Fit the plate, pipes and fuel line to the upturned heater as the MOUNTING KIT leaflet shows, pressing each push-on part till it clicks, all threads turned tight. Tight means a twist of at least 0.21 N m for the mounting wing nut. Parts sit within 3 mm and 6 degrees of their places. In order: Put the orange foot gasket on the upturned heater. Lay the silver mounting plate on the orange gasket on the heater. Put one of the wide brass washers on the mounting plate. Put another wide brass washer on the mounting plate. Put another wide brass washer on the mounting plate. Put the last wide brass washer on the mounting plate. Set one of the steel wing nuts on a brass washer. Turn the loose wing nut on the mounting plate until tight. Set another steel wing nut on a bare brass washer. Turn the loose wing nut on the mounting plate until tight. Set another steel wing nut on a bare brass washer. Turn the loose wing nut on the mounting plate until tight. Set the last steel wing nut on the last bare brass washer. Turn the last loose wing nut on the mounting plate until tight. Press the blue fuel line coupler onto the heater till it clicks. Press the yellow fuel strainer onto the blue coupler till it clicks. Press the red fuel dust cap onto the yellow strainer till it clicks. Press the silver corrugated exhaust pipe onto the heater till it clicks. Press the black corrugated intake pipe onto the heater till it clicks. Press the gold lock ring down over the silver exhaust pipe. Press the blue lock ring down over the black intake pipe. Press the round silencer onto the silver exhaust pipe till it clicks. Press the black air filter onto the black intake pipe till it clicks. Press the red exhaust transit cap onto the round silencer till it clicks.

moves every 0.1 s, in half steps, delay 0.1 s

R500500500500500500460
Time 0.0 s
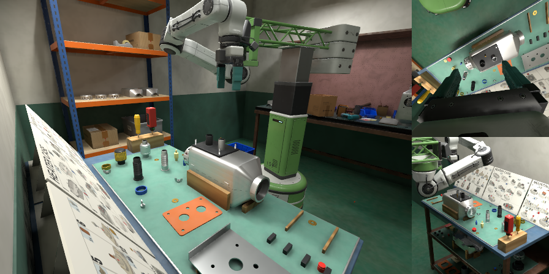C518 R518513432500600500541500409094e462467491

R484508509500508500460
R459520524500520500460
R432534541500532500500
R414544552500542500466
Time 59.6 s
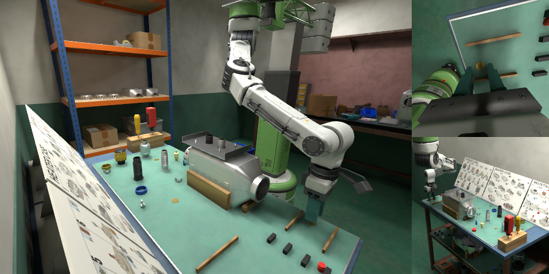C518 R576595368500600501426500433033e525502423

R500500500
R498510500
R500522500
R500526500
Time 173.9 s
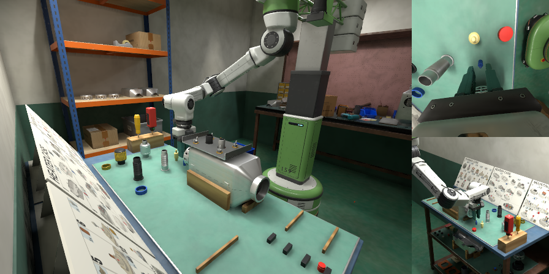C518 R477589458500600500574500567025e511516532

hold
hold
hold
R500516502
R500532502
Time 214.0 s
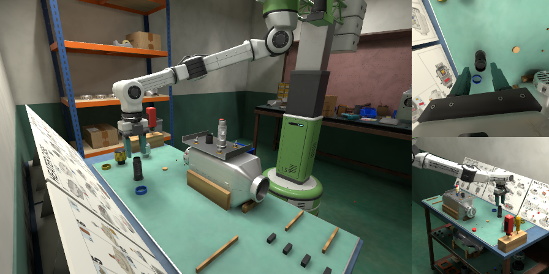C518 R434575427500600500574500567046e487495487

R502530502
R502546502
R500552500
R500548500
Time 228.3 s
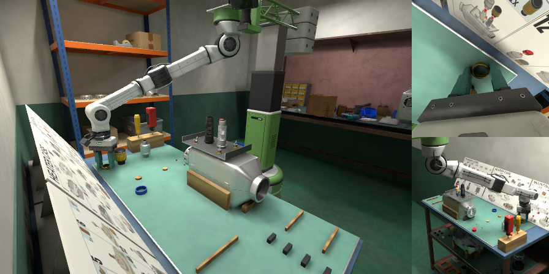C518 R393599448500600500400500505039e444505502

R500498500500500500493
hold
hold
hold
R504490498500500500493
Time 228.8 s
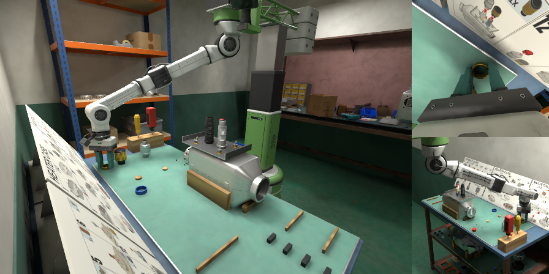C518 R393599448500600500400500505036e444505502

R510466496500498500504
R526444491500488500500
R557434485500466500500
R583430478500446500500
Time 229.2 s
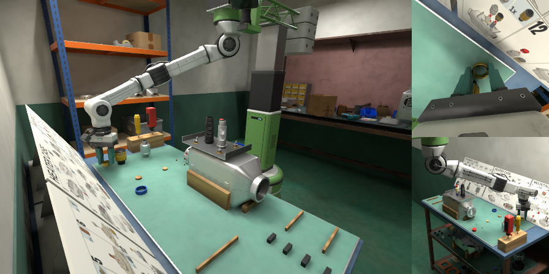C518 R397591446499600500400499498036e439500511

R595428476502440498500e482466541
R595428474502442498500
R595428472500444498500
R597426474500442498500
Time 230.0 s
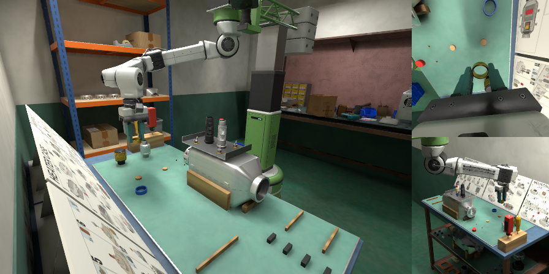C518 R437561435499600500435500424036e434482515

R595428472500444498500
R595428472500442500500
R595428472500438500500
R593432474500436500500
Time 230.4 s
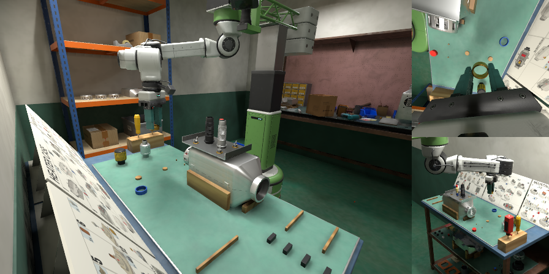C518 R457545429499600500472499404036e434473507

R591440474502432498500
R593450472502432498500
R601458471500444500500e523484429
R610468469500454500500
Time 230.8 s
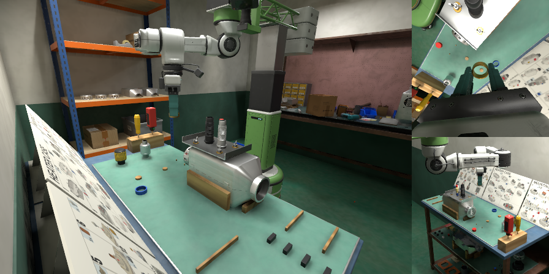C518 R477533424500600500521500402036e438467494

R616480469500458500500
R616488467500456500500
R616496467500452498500
R601504473500454498500
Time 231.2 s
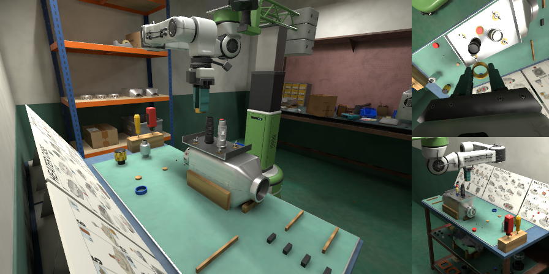C518 R501530417499600500551500414036e447466475

R567518483498468500500
R532524491498484500500
R512516497
hold
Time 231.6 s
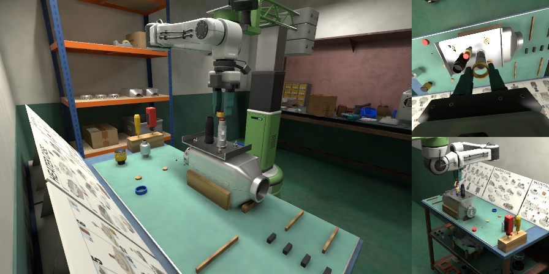C518 R513533414500600500567500426036e452468468

hold
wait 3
R498500502
hold
hold
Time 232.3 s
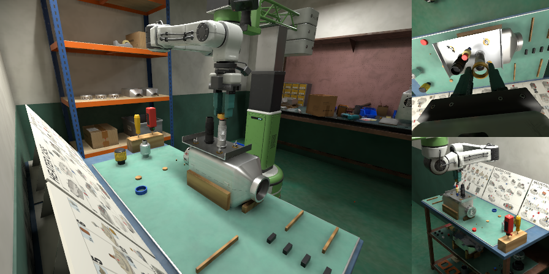C518 R513533414500600500567500426036e452468468

hold
R502504502
R502512502
R502520502
R500524500
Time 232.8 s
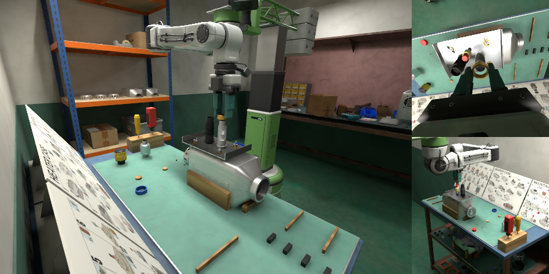C518 R514535414500600500567500426036e452470468

R500520500
R500516502
R500512502
R500510500
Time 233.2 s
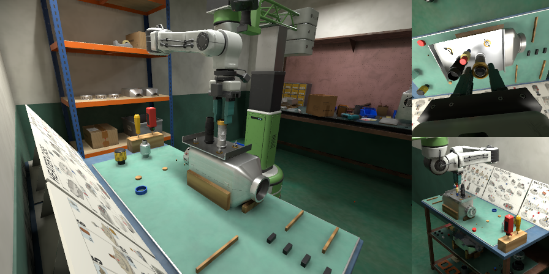C518 R514540414500600500567500426036e452472468

R500506500
hold
hold
hold
R500524500500500500490
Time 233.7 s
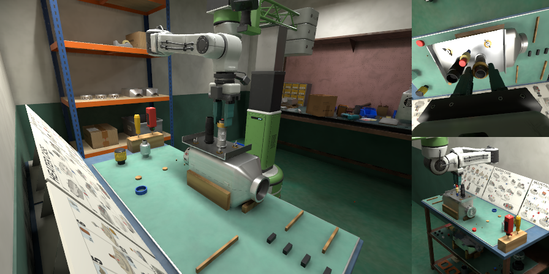C518 R514541414500600500567500426036e452472468

R500550500
R500564500
R502560500
R500550500
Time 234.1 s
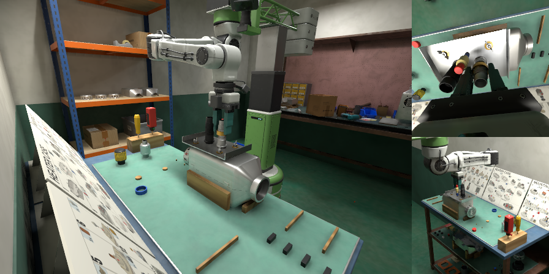C518 R513551414500600500567500426036e453479468

R500538500
R500526500
R500520502
R500522502
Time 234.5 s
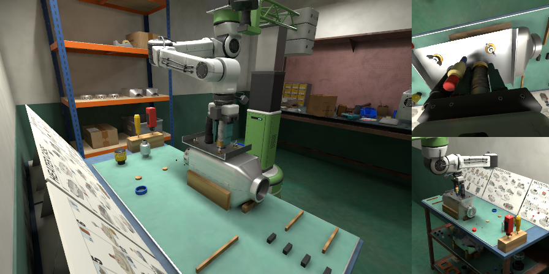C518 R514557414500600499567500426036e454481468

hold
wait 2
R500508502
R500506502
hold
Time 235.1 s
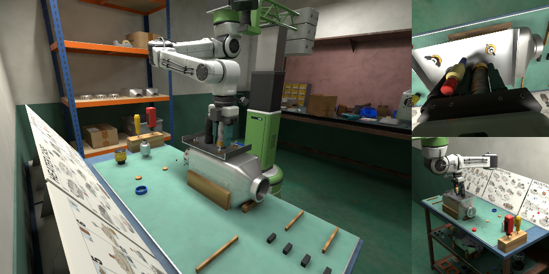C518 R514558414500600500567500426035e454482468

hold
R500506502502500500510
R500506500500500500508
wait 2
R500506502
hold
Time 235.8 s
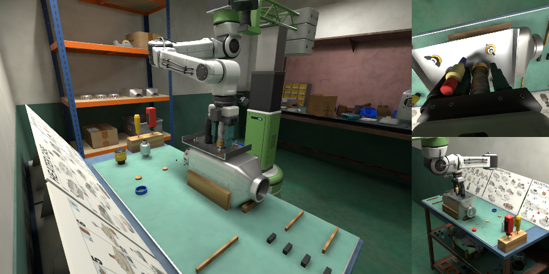C518 R514558414500600499567499426043e454482468

R500492502
R500470502
R500462500500500500500
R500478500
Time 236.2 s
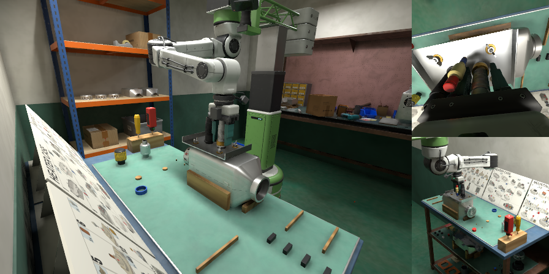C518 R514555414500600499567500426043e453479468

hold
hold
R500500500500500500488
hold
hold
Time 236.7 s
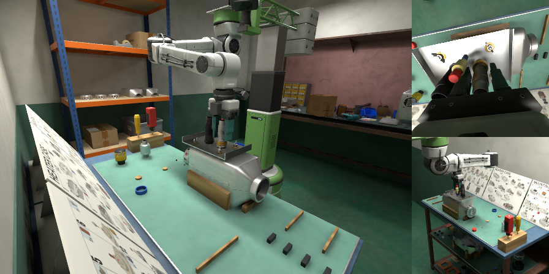C518 R514553414500600500567500426040e453479468

hold
hold
R500502500
R498504500
hold
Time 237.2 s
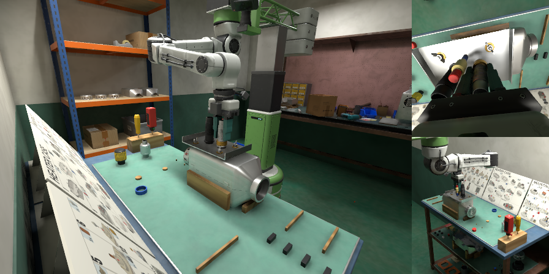C518 R514554414500600500567500426031e453479468

hold
hold
R500508500
R502516500
R502518500
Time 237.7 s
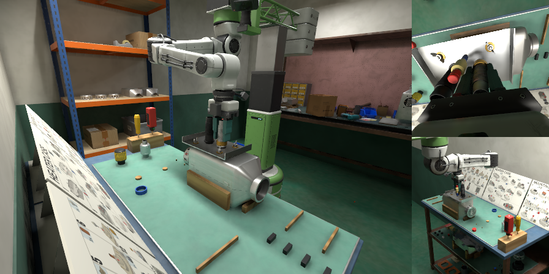C518 R513555414500600500567500426031e453479468

R502522500
hold
R502522502
hold
hold
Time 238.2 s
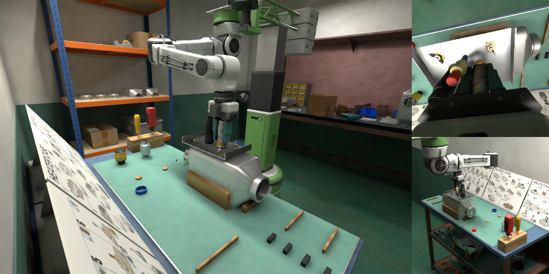C518 R513555414500600500567500426032e453479468

R502514500
R502508500
R502500500
R502494500
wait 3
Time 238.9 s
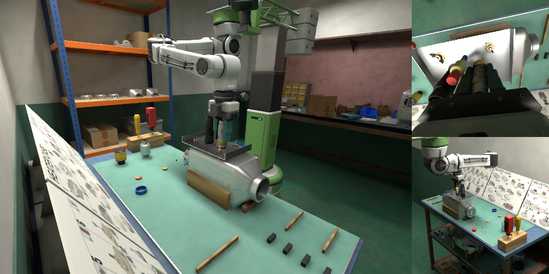C518 R513554414500600500567500426031e453479468

R500498502500500500512
hold
R500500500
hold
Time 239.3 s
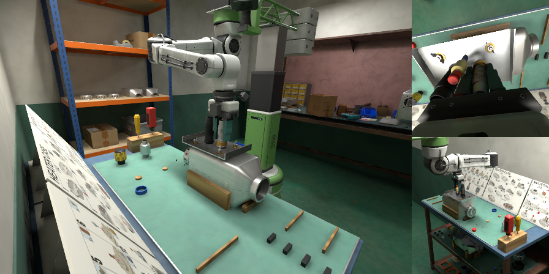C518 R513554414500600500567500426031e453479468

hold
hold
R500494500
R500466500e498486500
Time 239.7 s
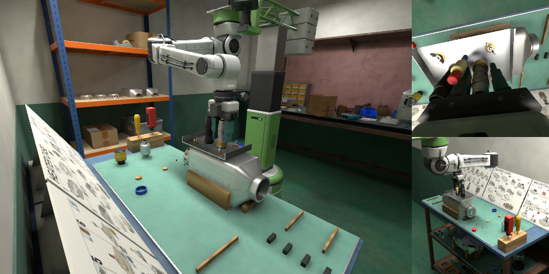C518 R513554414500600500567500426043e453479468

R500432500e494468502
R502402502e494450502
R498384500e494436502
R490378500
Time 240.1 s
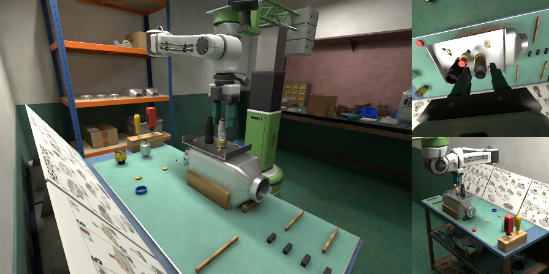C518 R513535414500600499567500426043e452469468

R474392497
R444456491
R418530488
R408578488
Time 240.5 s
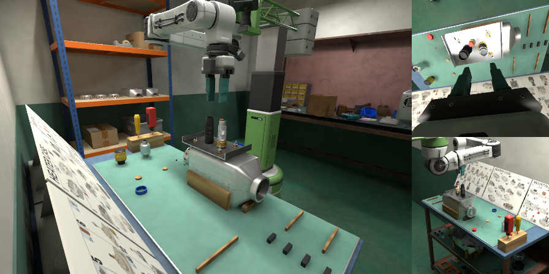C518 R503525412500600500567500426043e448463474

R412592488
R416596488
R416596488
R414594488
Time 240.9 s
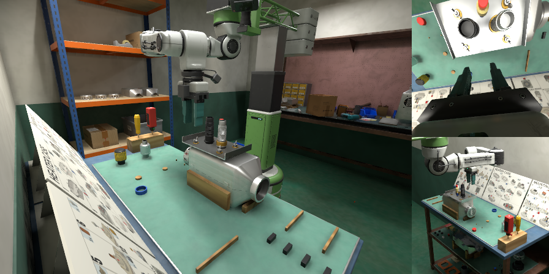C518 R484545409500600500567500426043e444474480

R416594488
R416594490
R416594488
R416594488
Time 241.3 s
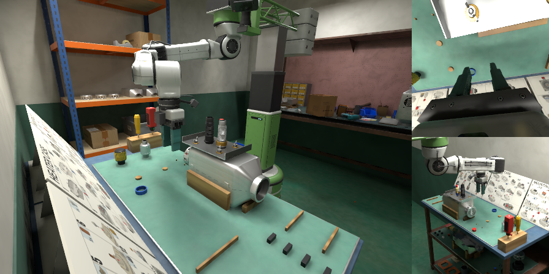C518 R466565407500600500567500426043e444485484

R416594488
R418592488
R425588487
R442576491
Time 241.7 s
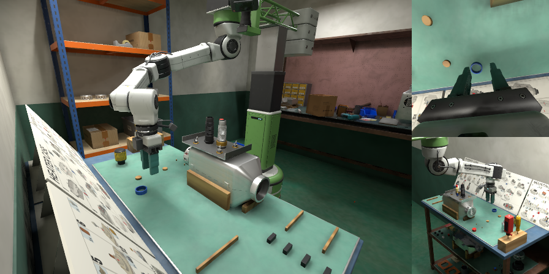C518 R449585405501600500567500426043e448496481

R464560494
R484532495
R496510496
hold
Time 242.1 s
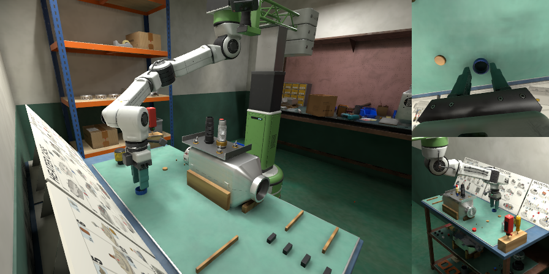C518 R444593404500600500567500426043e452501479

hold
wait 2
R502510500500500500509e512500493
R502522500
R502526500
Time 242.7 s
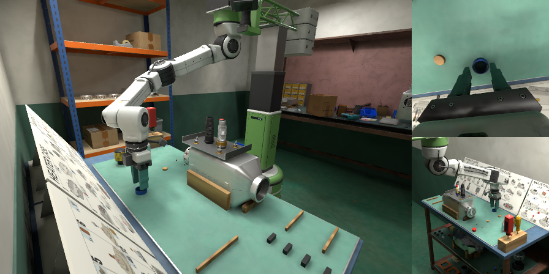C518 R444595404500600500567500426043e454502478

R502524500
R500512500
hold
hold
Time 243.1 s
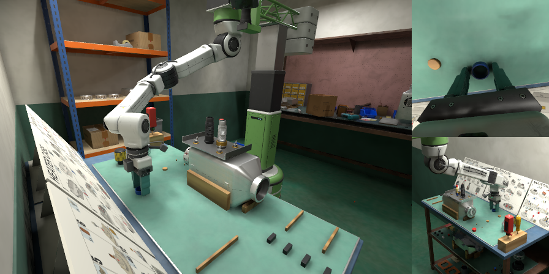C518 R444599404500600500567500426052e455504477

hold
hold
hold
R500498500500500500493
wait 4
R500500500500500500493
hold
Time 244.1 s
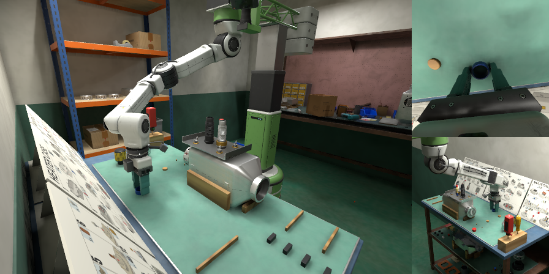C518 R444599404500600500567500426041e455504477

R500500500500500500493
hold
hold
R504484502
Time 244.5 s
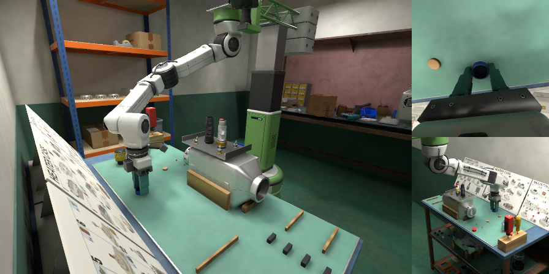C518 R444599404500600500567500426039e455504477

R510456504
R524428509
R545412516
R559404523
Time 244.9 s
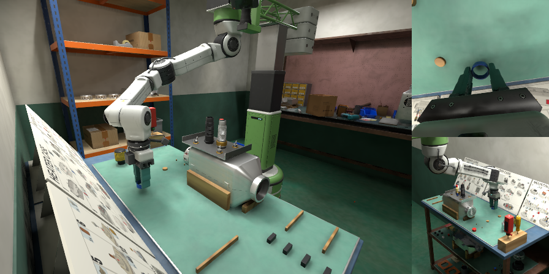C518 R448588405500600499567500426039e448495482

R563400525
R565400523
R565400523
R565400525
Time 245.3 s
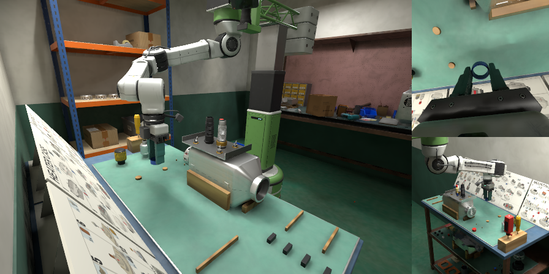C518 R461567410500600499567500426039e442483487

R565400525
R565398523
R565400523
R569404523e500454494
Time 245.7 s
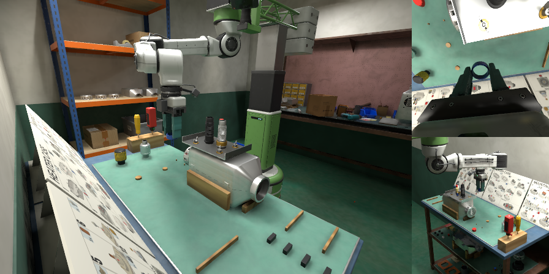C518 R475546415500600499567500426039e440470488

R579412528
R589434532
R598464536
R589496532
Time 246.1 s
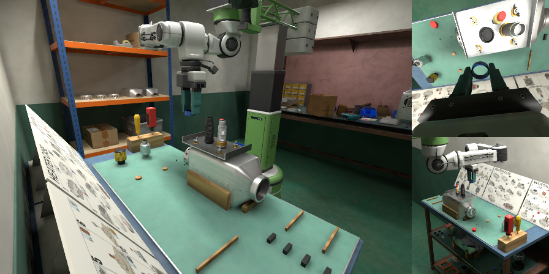C518 R492530421500600499567500426039e441463485

R561518521
R532522511
R514514505
hold
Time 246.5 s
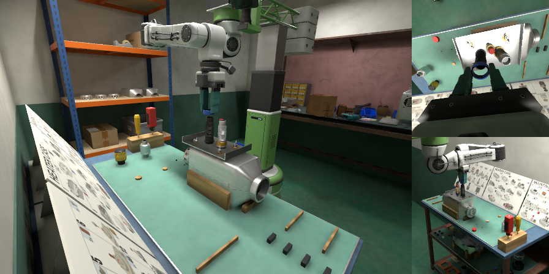C518 R503533425500600500567500426039e443465481

hold
hold
R498504500
R498510500
R500520500
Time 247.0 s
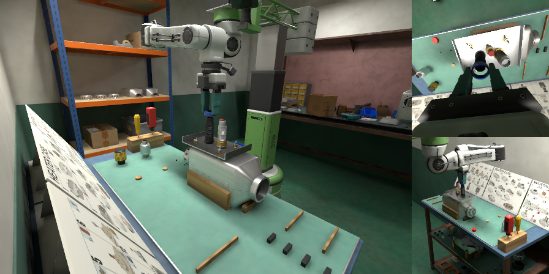C518 R503534425500600500567500426039e443465481

R500526500
R500522500
R500514500
R500512500
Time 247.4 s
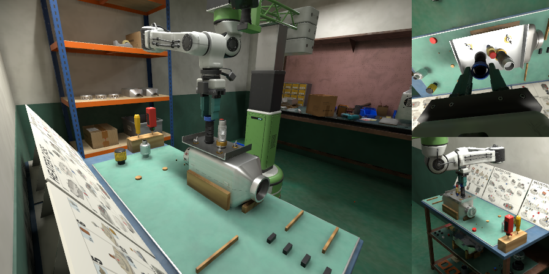C518 R503539425500600500567500426039e443468481

R500512500
hold
hold
hold
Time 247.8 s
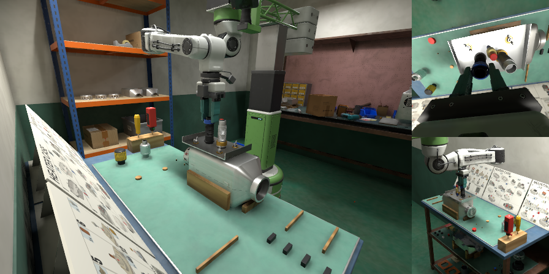C518 R503541425500600500567500426039e443469481

R500524500500500500490
R500550500
R500564500
R500562500
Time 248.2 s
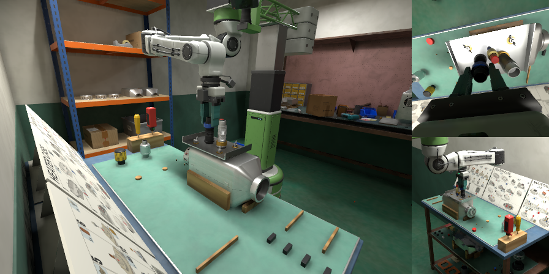C518 R503547425500600500567500426039e444474480

R500550500
R500538500
R500528500
R500522500
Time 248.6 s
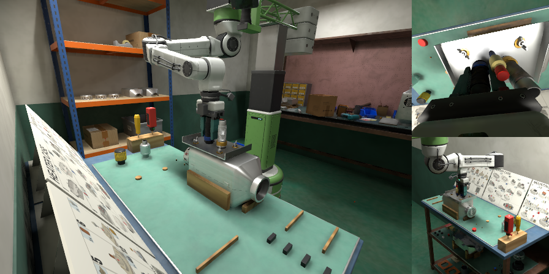C518 R503557425500600500567500426039e445478480

R500520500
hold
hold
hold
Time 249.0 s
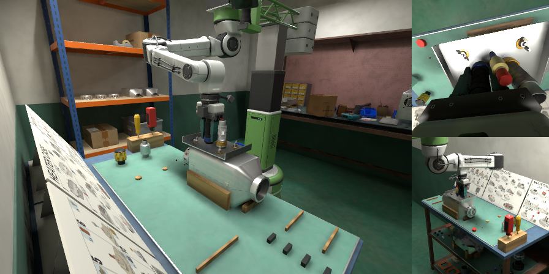C518 R503558425500600500567500426039e445478480

R500508500
R500502500
R500498500
R500496500
hold
hold
R500500500
R500504500
hold
hold
R500504500500500500510
R500504500500500500507
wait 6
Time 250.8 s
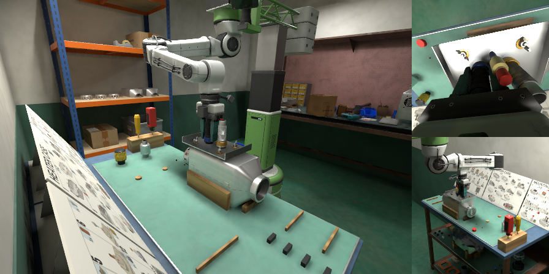C518 R503558425500600500567500426045e445478480

hold
hold
R500484500
R500454500e496478502
R500418500e492462506
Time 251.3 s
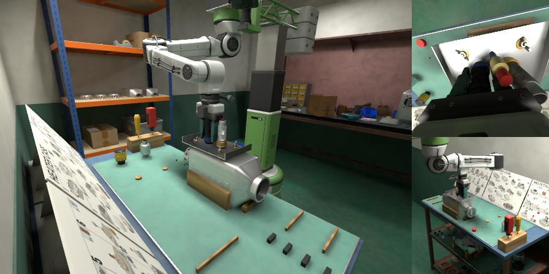C518 R503556425500600500567500426046e444476480

R500394502
R485394511
R461414528
R436456547
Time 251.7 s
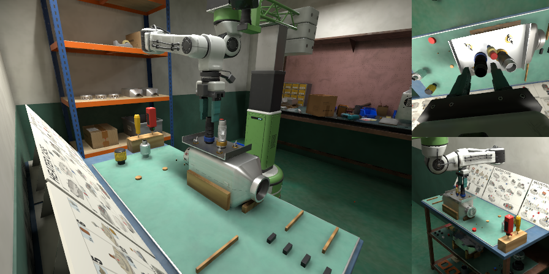C518 R501535427500600500567500426046e441465486

R419508558
R413544564
R409556566
R411556566
